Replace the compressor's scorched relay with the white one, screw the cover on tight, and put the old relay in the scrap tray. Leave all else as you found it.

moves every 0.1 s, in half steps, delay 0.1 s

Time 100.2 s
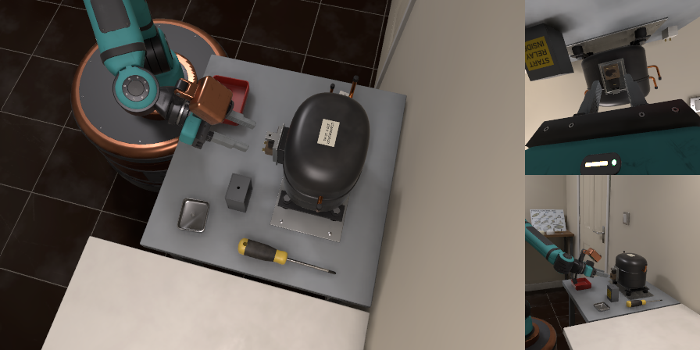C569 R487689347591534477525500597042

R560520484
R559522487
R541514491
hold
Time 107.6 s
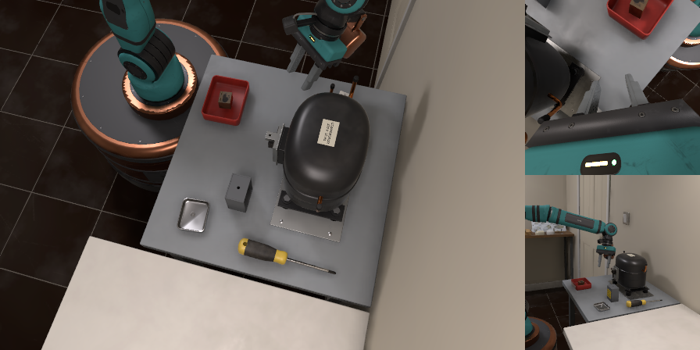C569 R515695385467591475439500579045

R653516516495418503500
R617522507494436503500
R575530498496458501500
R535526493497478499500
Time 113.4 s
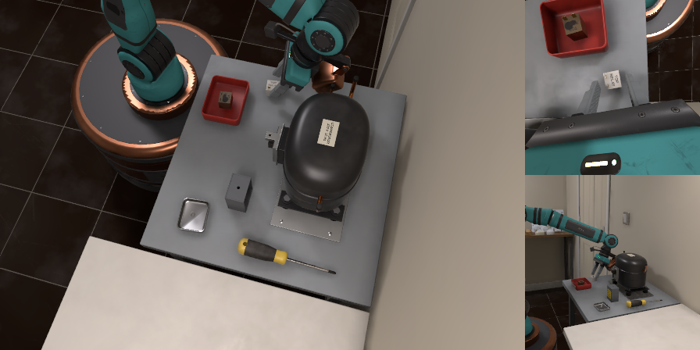C569 R499706390455589505512500599046

R462448518499414494500
R431480528502384492500
R432494527503370490500
R457500523504368491500
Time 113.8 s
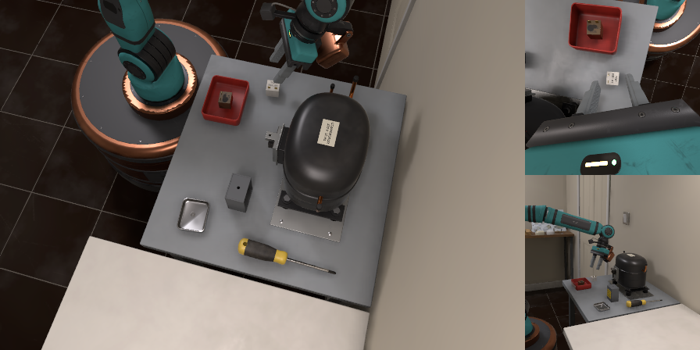C569 R497696392459591490476500597046

R488502517506366492500
R518500513506368495500
R535502507507376496500
R536512502505404497500
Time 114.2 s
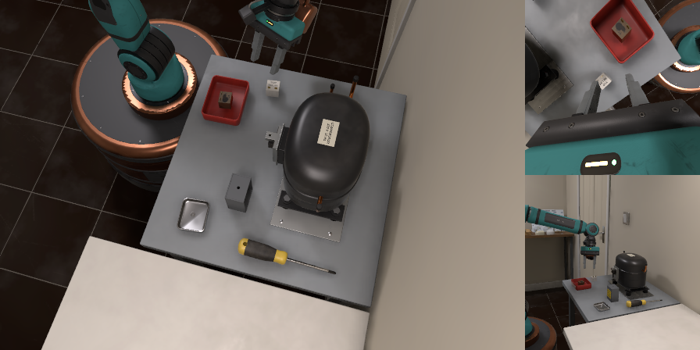C569 R494696395482593468413500549046

R524524496504434498500
R511524495
hold
R500504500500496498500
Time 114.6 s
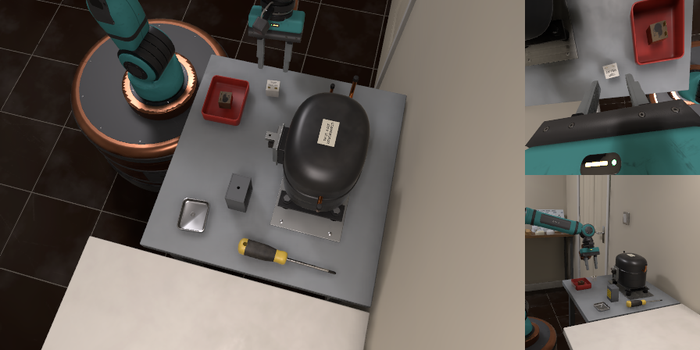C569 R498699395495594466401500514046

hold
hold
hold
R497512494
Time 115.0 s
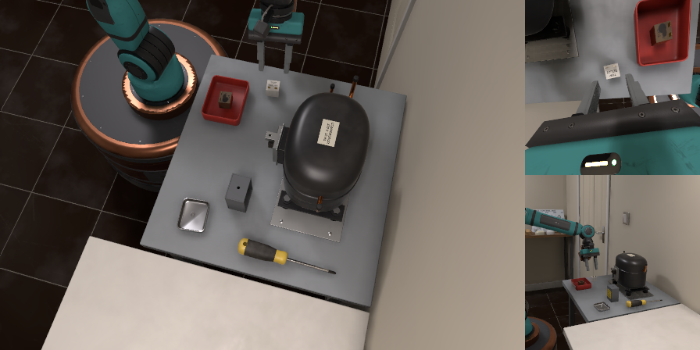C569 R498700395496594466401500513046

R497526490502500500500
R496542484
R498548482
R496548482
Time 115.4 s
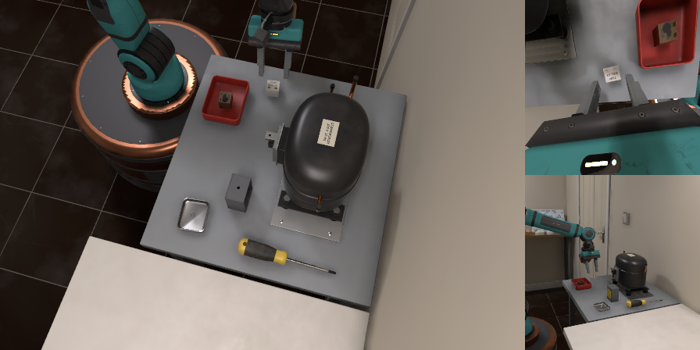C569 R498705393496594466401500513046

R496542484
R497526490
hold
hold
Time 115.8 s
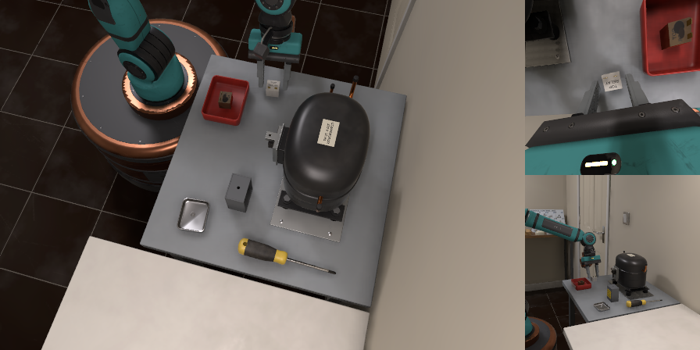C569 R498711391496594466401500513046

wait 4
R498498502
hold
hold
R500498502500500500460
R500498502500500500460
R500498500500500500460
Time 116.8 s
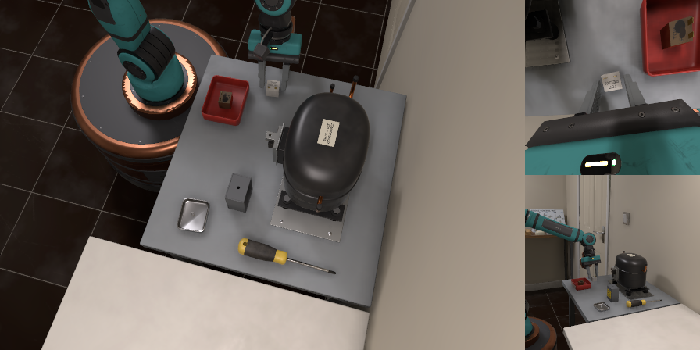C569 R498711391496594466401500513031

R498498500
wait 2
R498476502
R498452500
R495424495508508499500
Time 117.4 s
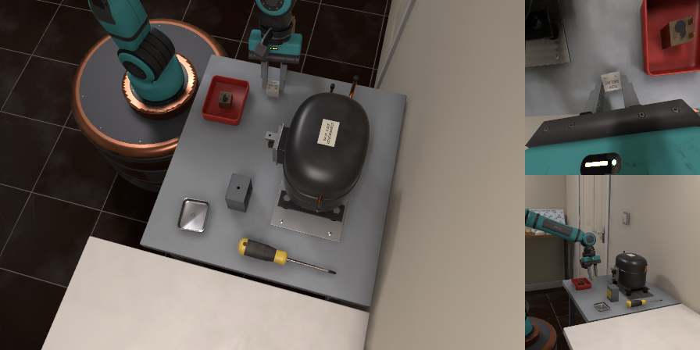C569 R498710391496594466401500513029

R490412485520522495500
R484432470539544489500
R479462457556564483500
R477488446566576473500
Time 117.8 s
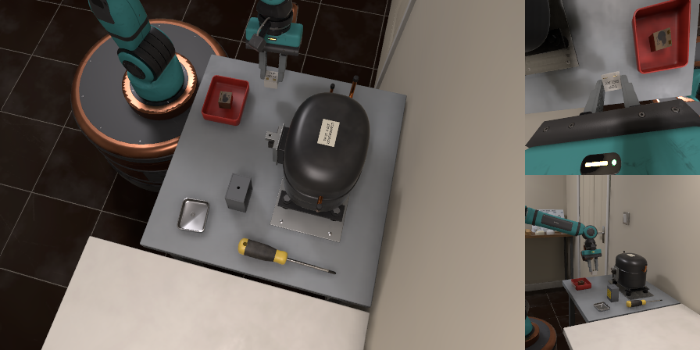C569 R496698388495598479404501526029

R478496440568580465500
R480496437563582456500
R483494433558584446500
R487492427554586438500
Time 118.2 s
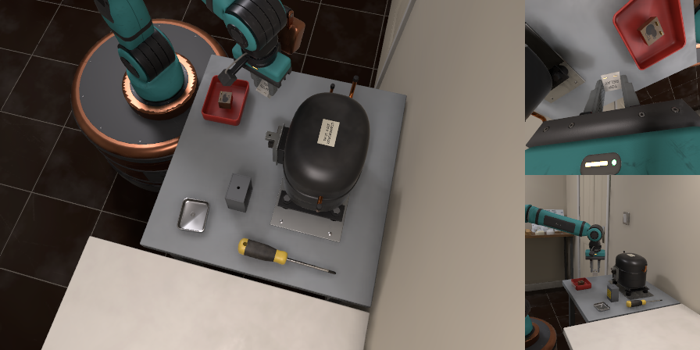C569 R493697380509599511421501561029

R488490419547590428500
R487486410540592422500
R486484405528592416500
R485482401518592416500
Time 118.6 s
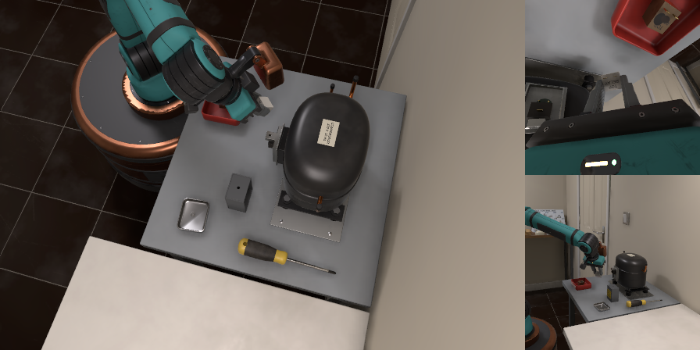C569 R492696368552582523459500591029

R483482403506588418500
R482484412498580427500
R495488430494562446500
R509494449494542464500
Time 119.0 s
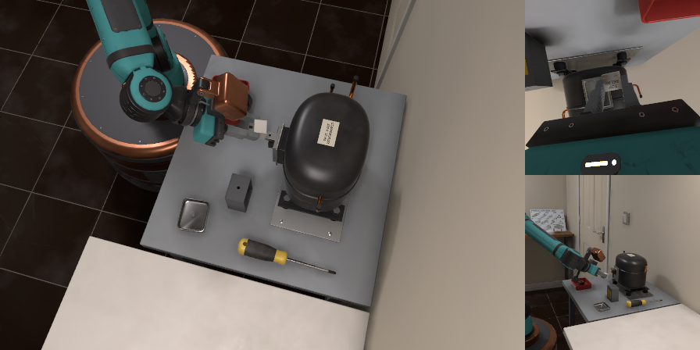C569 R489694352587548494506500600029

hold
hold
R504498501
hold
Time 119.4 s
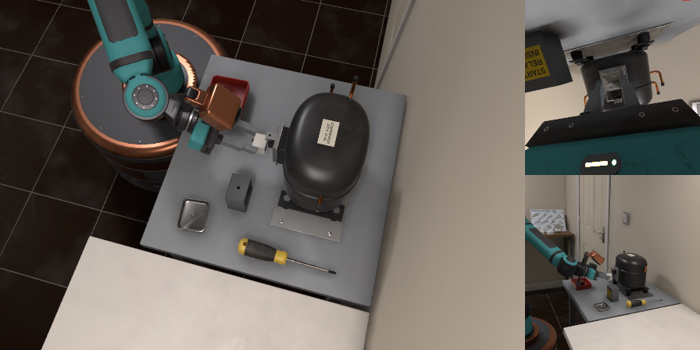C569 R491693346591534477525500597029

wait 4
R500496502
hold
hold
hold
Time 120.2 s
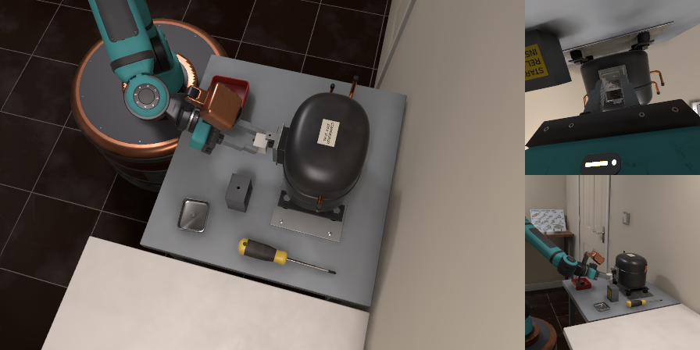C569 R491693346591534477524500597029

R500498502
R504498501
R508498500
R512498499
R512498499
R512498499
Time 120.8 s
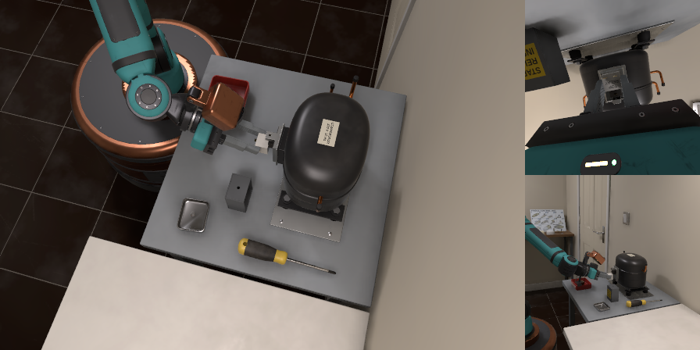C569 R492693346591534477524500597029

R512498499
R510498498
R508498498
R508498498
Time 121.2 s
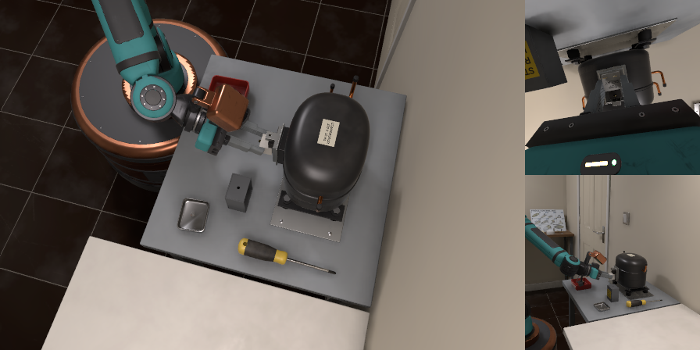C569 R494693345591534477524500597029

R508498500
R512498499
R512498499
R514498498
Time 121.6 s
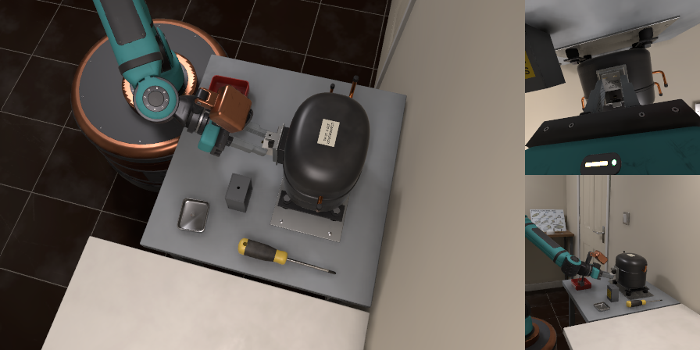C569 R496693345591534477524500597029

R514498498
R514498498
R518498497
hold
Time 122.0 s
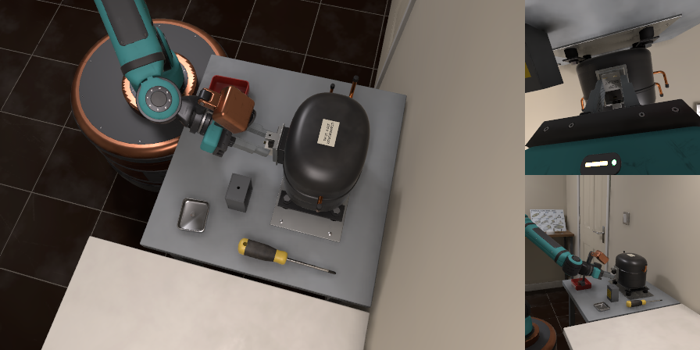C569 R497693344591534477524500597029

hold
R504500501
R495500503
R493500504
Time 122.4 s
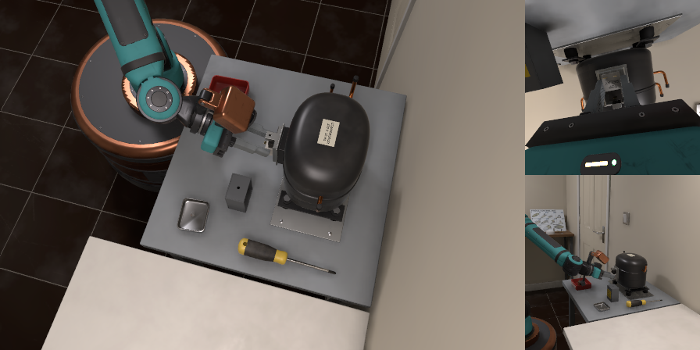C569 R497693344591534477524500597029

hold
hold
hold
R497500505500500500515
R499498504
